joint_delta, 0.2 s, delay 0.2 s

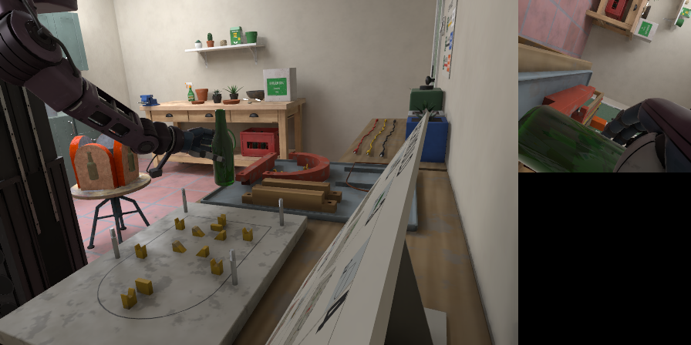R joints 25 26 -87 73 -98 -27 68, 442 14 122, 91 9 -39, -8 100 5, 47, tips 14 8 105, 18 68 105, 3 69 105, -11 68 102, -23 65 91. Torso joints 945. Base. Camera 598 -806 321, -7 95 -29, 100 6 -6

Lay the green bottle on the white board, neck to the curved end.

R424570620609727493461485t498516498i500491499m500496499r500498500l500499500
